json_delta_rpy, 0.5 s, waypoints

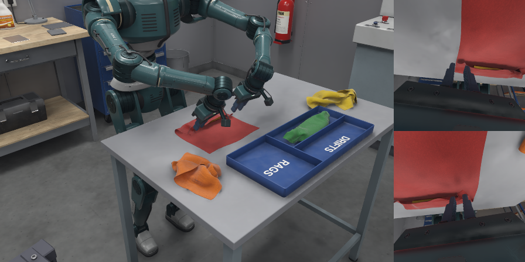R 425 -86 50, -54 -1 -84, 9 -99 -5, 16. L 424 114 52, -52 0 -85, -9 -99 5, 22. Base. Camera 1268 -837 665, -65 57 -49, 67 75 -2

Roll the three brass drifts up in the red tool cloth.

{"right": {"position": {"x": 4.2, "y": 3.1, "z": 11.3}, "rotation": {"roll": 1.5, "pitch": -6.2, "yaw": 2.0}}, "left": {"position": {"x": 3.8, "y": 16.1, "z": 13.7}, "rotation": {"roll": -1.5, "pitch": -5.9, "yaw": -1.8}}, "base": {"forward": 0.1, "left": -0.1, "turn_left": 0.0}}
